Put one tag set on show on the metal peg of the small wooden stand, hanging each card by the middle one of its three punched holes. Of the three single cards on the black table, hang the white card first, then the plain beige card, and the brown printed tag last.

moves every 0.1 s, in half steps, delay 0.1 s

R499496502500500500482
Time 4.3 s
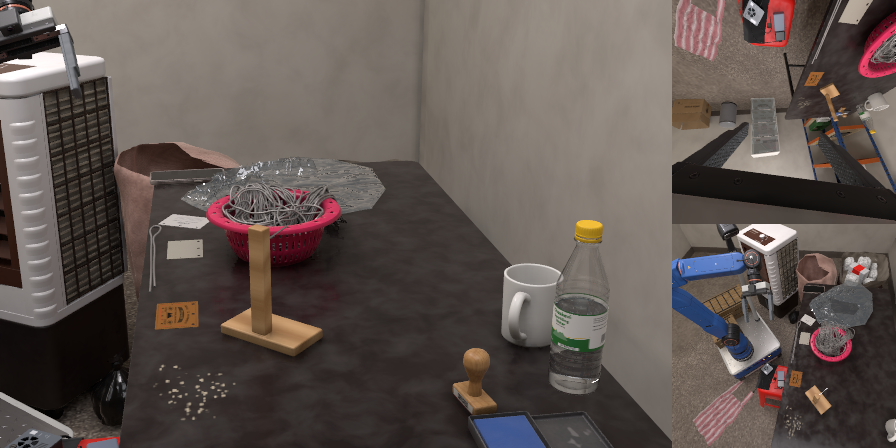C520 R383572573533559426594476522128

R504502509502496501500
R511508518502488504473
R524516534504478505500
R537526551505468507489
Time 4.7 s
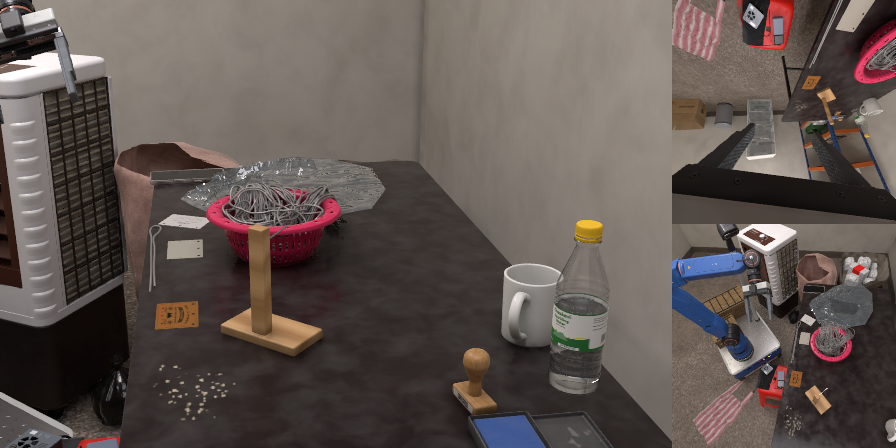C520 R385573575536560429593477528101

R549538572504460509500
R558548588504454514496
R563554599504454514500
R564556601502456513500
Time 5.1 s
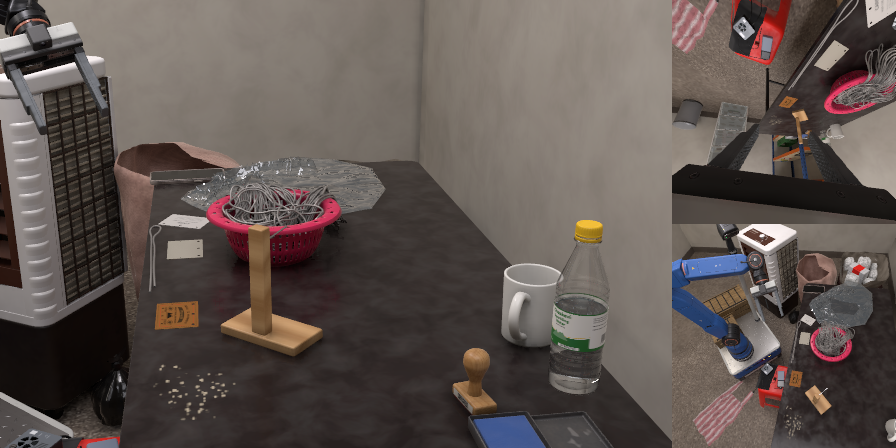C520 R396583590549566443583484553090

R562560600501460514500
R561562599501464514500
R562564598499466513500
R560566597500466512500
